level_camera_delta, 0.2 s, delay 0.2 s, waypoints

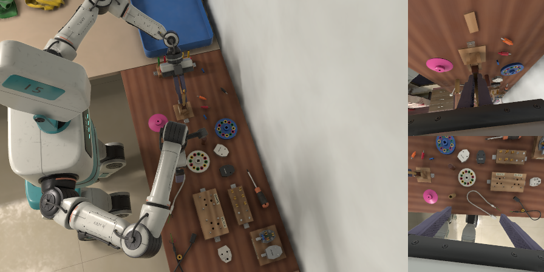R -21 1222 375, 0 100 0, 19 0 -98, 128. L -2 1423 709, 20 70 -68, 96 0 28, 9. Base. Camera 1514, 6 93 36, 100 -6 0

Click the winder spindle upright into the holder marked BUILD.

R500500500 L496488511501500501527 B500500499
